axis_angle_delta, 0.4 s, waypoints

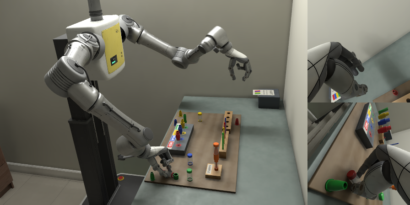R 478 -429 27, 49 -11 -87, 22 97 1, 6, tips 16 35 134, 16 67 136, 7 48 76, -11 43 67. L 740 61 257, 0 0 -100, -100 0 0, 30, tips 15 -28 134, 26 -73 135, 7 -74 135, -11 -44 71. Camera 770 -1354 793, -29 86 -42, 95 28 -10

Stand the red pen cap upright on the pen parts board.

right position: 0.0 0.0 0.3; gripper: 0.0; thumb: 0.0 0.8 -0.2; index: 0.1 -0.8 -0.2; middle: 0.0 0.0 -0.5; ring: 0.0 0.1 -0.4
left position: 0.0 0.0 0.0; gripper: 2.9; thumb: 0.0 -0.1 0.0; index: 0.0 0.1 0.0; middle: 0.0 0.1 0.0; ring: 0.0 0.0 -0.1
